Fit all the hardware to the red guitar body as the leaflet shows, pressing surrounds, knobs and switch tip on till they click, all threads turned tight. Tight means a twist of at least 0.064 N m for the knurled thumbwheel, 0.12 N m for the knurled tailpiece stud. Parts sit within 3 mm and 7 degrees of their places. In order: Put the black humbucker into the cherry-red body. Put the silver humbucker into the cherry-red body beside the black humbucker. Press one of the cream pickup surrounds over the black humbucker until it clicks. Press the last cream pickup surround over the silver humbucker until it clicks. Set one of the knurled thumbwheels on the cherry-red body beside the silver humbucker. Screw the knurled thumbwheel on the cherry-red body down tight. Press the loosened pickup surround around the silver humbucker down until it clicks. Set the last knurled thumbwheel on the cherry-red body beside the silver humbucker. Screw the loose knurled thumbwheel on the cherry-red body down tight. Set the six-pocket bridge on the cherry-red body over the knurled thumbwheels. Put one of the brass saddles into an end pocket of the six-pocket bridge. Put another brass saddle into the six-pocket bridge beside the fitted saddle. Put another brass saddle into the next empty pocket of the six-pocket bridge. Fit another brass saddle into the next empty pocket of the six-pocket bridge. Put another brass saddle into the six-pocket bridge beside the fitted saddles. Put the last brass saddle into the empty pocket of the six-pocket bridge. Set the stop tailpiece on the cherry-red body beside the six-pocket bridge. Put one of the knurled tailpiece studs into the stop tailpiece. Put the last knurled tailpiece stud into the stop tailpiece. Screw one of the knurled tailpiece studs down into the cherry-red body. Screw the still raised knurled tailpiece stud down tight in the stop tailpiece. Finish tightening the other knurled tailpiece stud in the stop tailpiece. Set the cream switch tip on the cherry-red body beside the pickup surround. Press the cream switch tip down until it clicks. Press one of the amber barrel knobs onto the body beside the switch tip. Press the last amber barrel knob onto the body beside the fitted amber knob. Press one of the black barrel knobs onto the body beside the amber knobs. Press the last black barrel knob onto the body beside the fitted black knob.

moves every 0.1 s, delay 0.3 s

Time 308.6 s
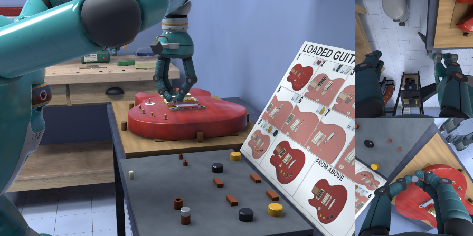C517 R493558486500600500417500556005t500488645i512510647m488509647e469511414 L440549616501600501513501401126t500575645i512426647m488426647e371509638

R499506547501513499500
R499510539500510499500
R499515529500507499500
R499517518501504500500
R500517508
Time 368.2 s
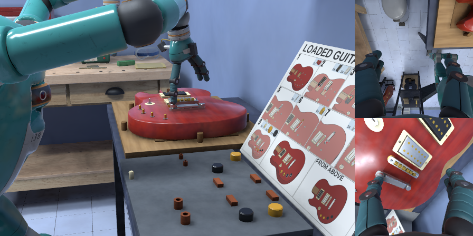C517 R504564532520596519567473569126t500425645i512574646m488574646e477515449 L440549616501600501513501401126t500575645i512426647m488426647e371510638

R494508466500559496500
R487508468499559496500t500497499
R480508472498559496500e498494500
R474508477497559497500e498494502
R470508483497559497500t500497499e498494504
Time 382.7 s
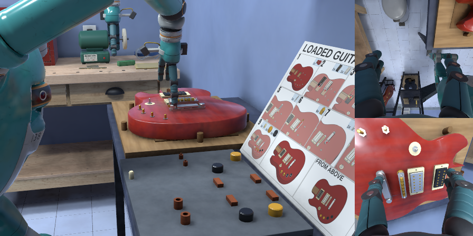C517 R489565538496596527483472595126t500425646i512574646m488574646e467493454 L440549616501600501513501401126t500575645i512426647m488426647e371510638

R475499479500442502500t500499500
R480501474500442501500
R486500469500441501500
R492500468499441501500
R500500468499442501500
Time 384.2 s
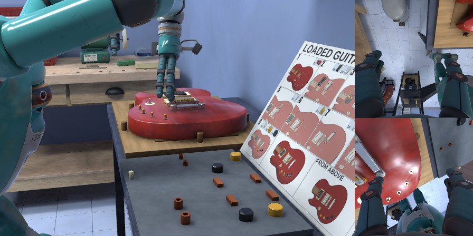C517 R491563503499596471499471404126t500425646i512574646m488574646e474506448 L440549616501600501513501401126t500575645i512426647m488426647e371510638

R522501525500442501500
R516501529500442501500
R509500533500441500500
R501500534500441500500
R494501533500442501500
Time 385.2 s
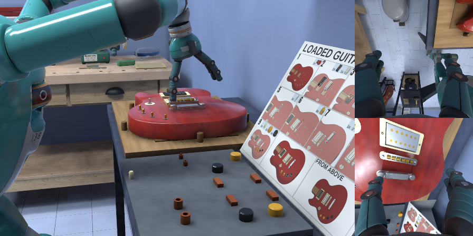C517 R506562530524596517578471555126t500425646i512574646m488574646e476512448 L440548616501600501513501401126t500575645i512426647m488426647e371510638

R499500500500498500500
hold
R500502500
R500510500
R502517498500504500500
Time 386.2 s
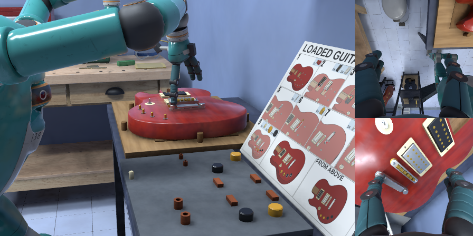C517 R502565535516596523553472580126t500425646i512574646m488574646e477517449 L440548616501600501513501401126t500575645i512426647m488426647e371509638

R502509465501559497500t500498499e498493494
R494508466500559496500t500497499e498492497
R486508468499559496500e498494497
R480508471498559497500e499497500
R475508476497559497500t500496499e499497503
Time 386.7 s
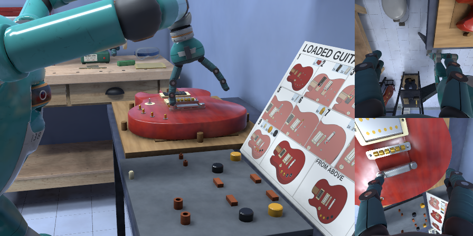C517 R509565518526596498596474492126t500426646i512574646m488574646e476512448 L440549616501600501513501401126t500575645i512426647m488426647e371510638

R470508483497559497500e498494503
R467508490497559498500e496488507
R466508497496559499500t500496498e496489509
R466508505496559499500t500496498e498494510
R468508512496559500500e499497511
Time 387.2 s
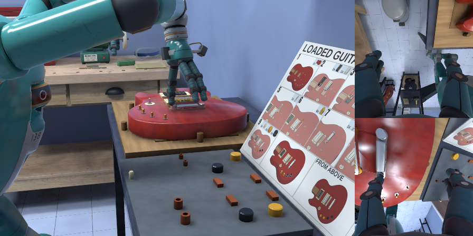C517 R497566504510597476537474411126t500426646i512574646m488574646e475508446 L440548616501600501513501401126t500575645i512426647m488426647e371510638

R471507519496559501500
R477507524497559502500
R483508529497559502500
R490508531498558502500
R497507532499557503500t500496498
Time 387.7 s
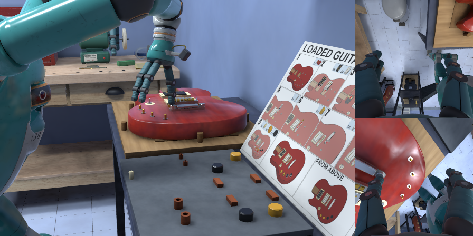C517 R479566508483597481437474426126t500425645i512574646m488574646e473503447 L439548616501600501513501401126t500575645i512426647m488426647e371510638

R504507532499557503500t500496499
R511507531500558503500t500497499
R519507527501559503500
R525507523501559503500
R529507517501559502500t500498499
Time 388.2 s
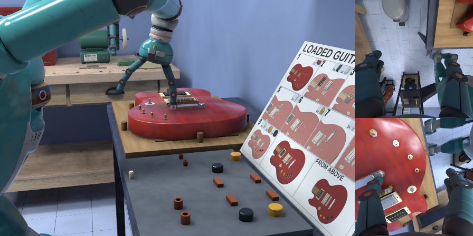C517 R474566525475597507405474520126t500424645i512574646m488574646e472500450 L439548616501600501513501401126t500575645i512426647m488426647e371510638

R531507510502557502500e490483505
R522506502503538502500t500499499e492486503
R508507498502515502500t500499500
R501507498502504502500
hold
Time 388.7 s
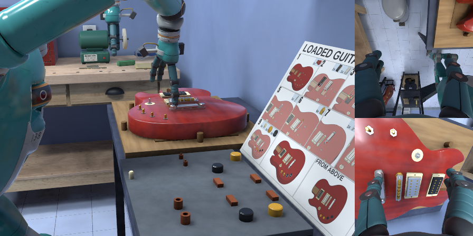C517 R488566538493596526472473592126t500424645i512574646m488574646e467492455 L440549616501600501513501401126t500575645i512426647m488426647e371510638

Rt500503500i500496500m500496500
R498502497t500512500i500488500m500488500
R498496498i500488500m500488500
R499490500t500512500i500489500m500489500
R500486500502500500500t500508500i500489500m500489500
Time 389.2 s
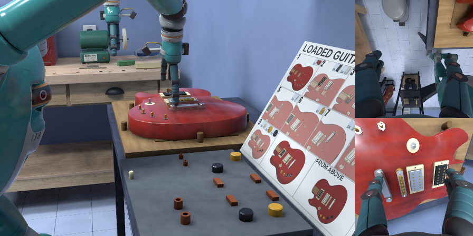C517 R490566538496596527484472595126t500424645i512573647m488573647e466490456 L440548616501600501513501401126t500575645i512426647m488426647e371510638

R501491499500495500500t500507500i500488500m500488500
R501498498499488500500t500506500i500489500m500489500
R500502497498480500500t500506500i500488500m500488500
R501502495497473500500t500507500i500488500m500488500
R500503495497469500500t500509500i500488500m500488500
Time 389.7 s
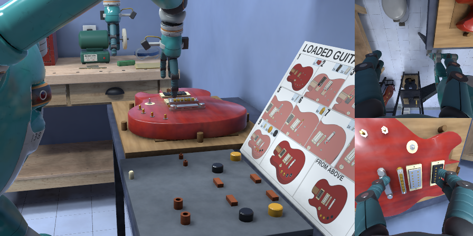C517 R490561538495596528482471594095t500441646i512553647m488553647e465489454 L440548616501600501513501401126t500575645i512426647m488426647e371510638

R500503495498468499500t500510500i500488500m500488500
R500503495498467498500t500510500i500488500m500488500
R500502494497467498500t500509500i500488500m500488500
R500502494497467498500t500510500i500488500m500488500
R500502495498468498500t500512500i500489500m500489500
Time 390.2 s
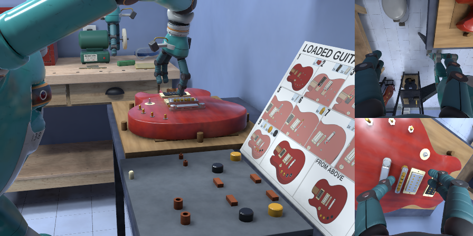C517 R490562535484597519438475575066t500453646i512536647m488536647e469496457 L440548616501600501513501401126t500575645i512426647m488426647e371510638

R501503494499468498500t500512500i500494500m500494500
R500503494499467497500t500513500i500496500m500496500
R500502494499467497500t500510500i500499500m500499500
R499501495500467497500t500509497i500492497m500491497
R500502495500467498500t500503500i500499500m500499500
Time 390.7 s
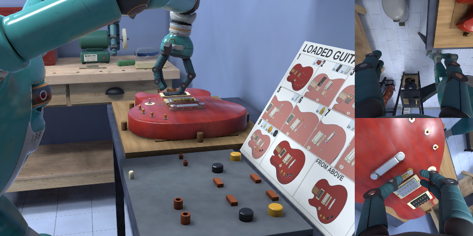C517 R490564531482598505405481526033t500469646i512519647m488520647e471501461 L440548616501600501513501401126t500575645i512426647m488426647e371510638

R500503494500467498500t500508497i500494498m500494498
R499503494501467498500t500517494i500489496m500489496
R499502493502468498500t500500501i500503501m500503501e501498494
R500502493502468498500
R500502494502467498500
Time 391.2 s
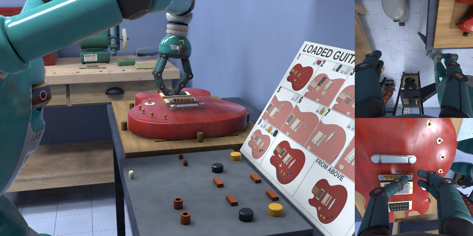C517 R490565528488599495407487465016t500481645i512515646m488515646e471503462 L440548616501600501513501401126t500575645i512426647m488426647e371510638

R500503494502467498500
R500502494502467499500
R499502493503467500500
R500503493503468500500
R500502494503469500500
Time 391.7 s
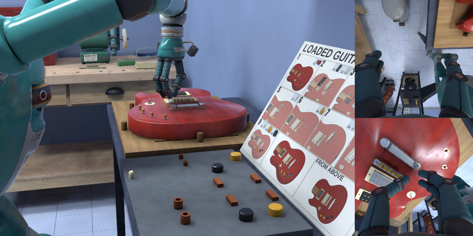C517 R490566524496600494444493417018t500482645i512517647m488517647e472503457 L440548616501600501513501401126t500575645i512426647m488426647e371510638

R500502494502470500500
R500502495502476500500
R500502496502484500500
R500501499501491500500
R500500500
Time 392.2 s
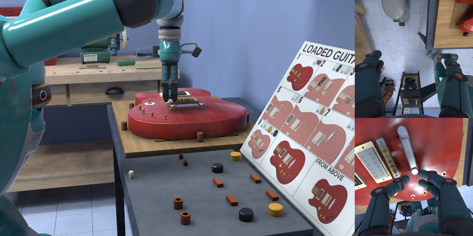C517 R490567521500600498501498400019t500482646i512517647m488517647e474506450 L440548616501600501513501401126t500575645i512426647m488426647e371510638

hold
hold
R500505500
R500510500e500500501
R500511500e501503501
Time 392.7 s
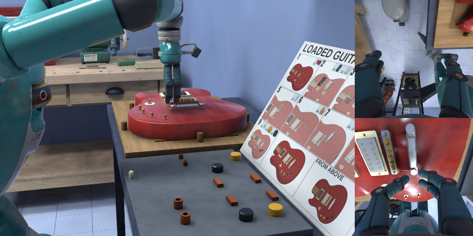C517 R490568520500600500517500401019t500482646i512517647m488517647e475508448 L440548616501600501513501401126t500575645i512426647m488426647e371510638

R500508500e501503500
R500506500
R500504500
hold
R500501500
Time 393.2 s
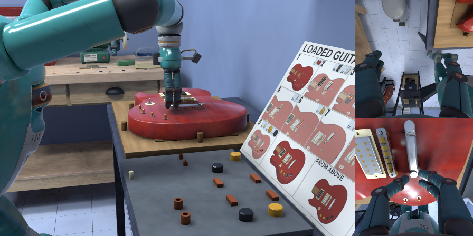C517 R490572520500600500517500401019t500482646i512517647m488517647e475509448 L440548616501600501513501401126t500575645i512426647m488426647e371510638

R500501500
hold
hold
hold
Rt500520494i500480492
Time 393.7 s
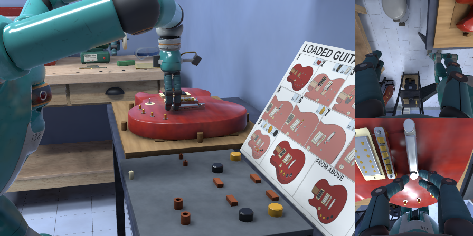C517 R490573520500600500517500401019t500482646i512517647m488517647e475509448 L440548616501600501513501401126t500575645i512426647m488426647e371510638

hold
Rt500518494i500478490
Rt500527487i500474486
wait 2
Rt500524487i500472485
hold
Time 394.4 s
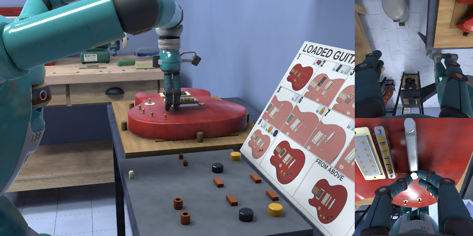C517 R490573520500600500517500401009t500490645i512514646m488517647e475509448 L440548616501600501513501401126t500575645i512426647m488426647e371510638

hold
R501500499500507500500
R501500499500515500500
R501500499500518500500
R501500499500518500500
R501500499500519499500
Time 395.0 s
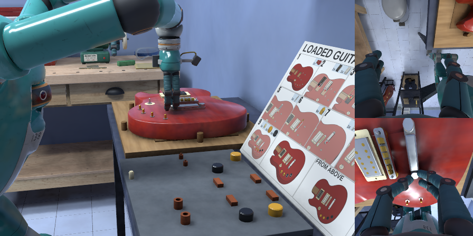C517 R490573521500600500510500400008t500491645i512514646m488517647e475509448 L440548616501600501513501401126t500575645i512426647m488426647e371510638

R501500499499519499500
R501500499499519500500
R501500499500518500500
R501500498500511500500
R500500498
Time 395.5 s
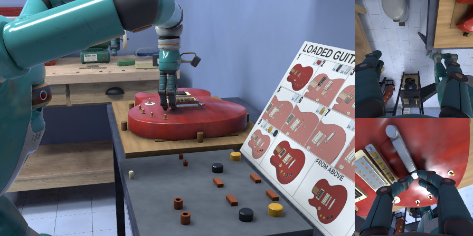C517 R490573521500600500477500403008t500491645i512514646m488517647e475508449 L440549616501600501513501401126t500575645i512426647m488426647e371510638

R500500498500502500500
hold
hold
Rt500506496i500493497
Rt500484499i500507500
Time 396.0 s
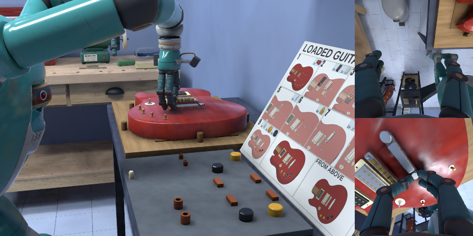C517 R490573522501600500465500406008t500491645i512515646m488517647e475507450 L440549616501600501513501401126t500575645i512426647m488426647e371510638

Rt500480498i500510499
Rt500479498i500512500
Rt500495501i500503501
Rt500506502i500496501
Rt500510502i500494501
hold
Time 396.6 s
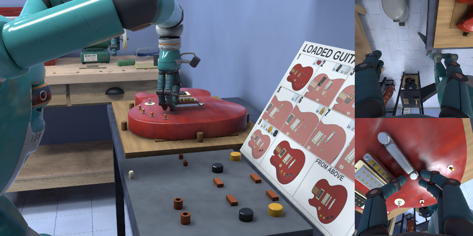C517 R490573521500600500464500407030t500473643i512523645m488517647e474507449 L440548616501600501513501401126t500575645i512426647m488426647e371510638

Rt500504500
hold
Ri500499500
hold
R500500500500497500500
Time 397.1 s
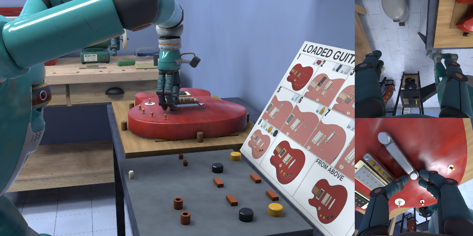C517 R490573521500600500464500407020t500481645i512519647m488517647e475507449 L440548616501600501513501401126t500575645i512426647m488426647e371510638

R499500499500485501500
R499500498500472501500
R500500498500465500500e501503496
R500500499500466500500
R499500500500479501500
hold
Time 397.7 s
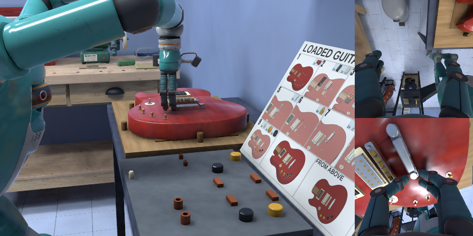C517 R490573520500600500491500400020t500481645i512518647m488517647e475509448 L440548616501600501513501401126t500575645i512426647m488426647e371510638

hold
hold
Rt500520495i500481494
Ri500479492
Rt500516495i500478490
Rt500523489i500474486
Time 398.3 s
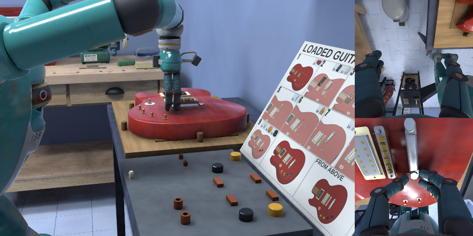C517 R490573520500600500517500401020t500481645i512518647m488517647e475510448 L440548616501600501513501401126t500575645i512426647m488426647e371510638

R501500499t500524488
hold
Rt500522489i500473486
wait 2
R501500499500507499500
R501500499500515499500
R501500499500518500500
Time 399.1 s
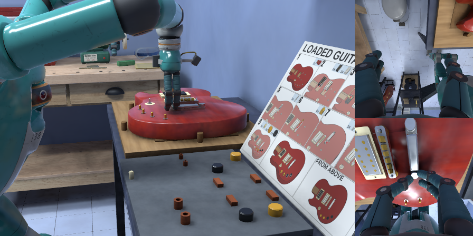C517 R490573521500600500517500401008t500491645i512514646m488517647e475510448 L440548616501600501513501401126t500575645i512426647m488426647e371510638

R501500499500518500500
R502500499500519499500
R502500499499519499500
R502500499499519500500
R503500499500518500500e498494502
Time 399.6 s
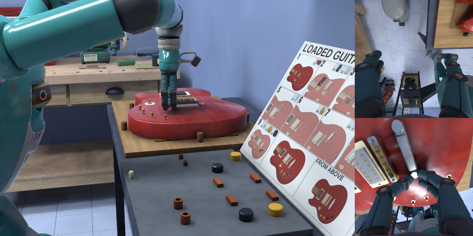C517 R490573521500600501490501401007t500492645i512514646m488517647e475509448 L440549616501600501513501401126t500575645i512426647m488426647e371510638

R503500499500511500500
R503500498500505500500
hold
hold
Rt500488500i500503500
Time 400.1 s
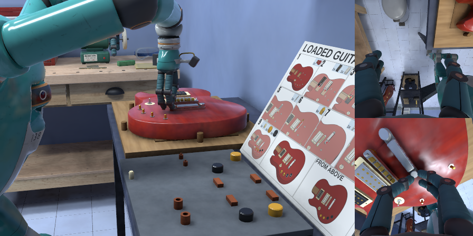C517 R489573522500600500465500406007t500492645i512515647m488517647e474507450 L440548616501600501513501401126t500575645i512426647m488426647e371510638

Rt500480498i500504500
Rt500482496i500506500
Rt500488499i500504500
Rt500501502i500501500
Rt500506503i500498500
Rt500507502
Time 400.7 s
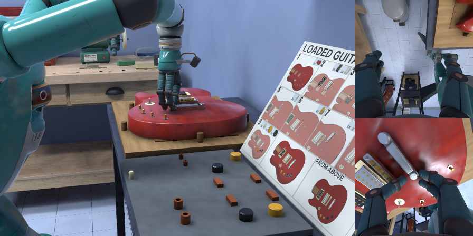C517 R490573521500600500464500407026t500475642i512519646m488517647e474507449 L440548616501600501513501401126t500575645i512426647m488426647e371510638

Rt500505501
hold
hold
hold
R501493500500499500500m500499500
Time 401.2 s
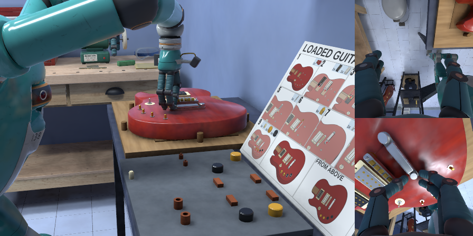C517 R490573521500600500464500407020t500481645i512518646m488517647e474507449 L440548616501600501513501401126t500575645i512426647m488426647e371510638

R503486501500497500500m500501500
R511484502500492500500
R519486503500486500500
R525490504500480500500
R529494504500477500500
R529498505500478500500
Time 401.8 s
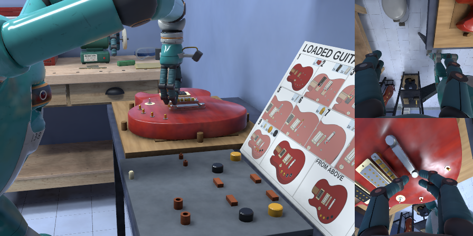C517 R492568521500600500469500405020t500481645i512518646m488518647e474506450 L440548616501600501513501401126t500575645i512426647m488426647e371510638

R525500504500480500500m500499500
R518503502500485500500
R512505502500490500500
R506505501
R502505500
